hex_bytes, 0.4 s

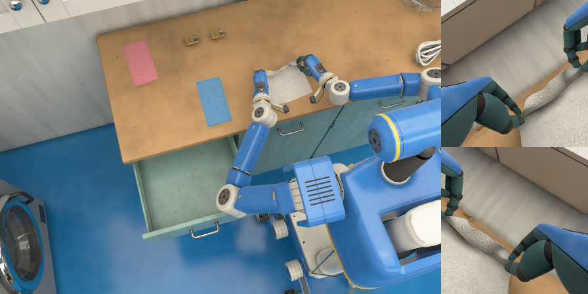R 311 1422 871, -40 76 52, -29 -64 71, 0, tips 16 40 122, 16 56 124, 6 45 63. L 153 1423 816, 1 76 65, 19 64 -75, 0, tips 16 -39 123, 16 -55 125, 7 -45 62. Base. Camera 2302, 0 94 34, 100 0 0

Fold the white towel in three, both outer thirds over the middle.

8067EB7E1800800800D4D7FE71A81F7F88CB81F8017F28538038147EB800800800D597F49188297EF70281A80180E886800800800
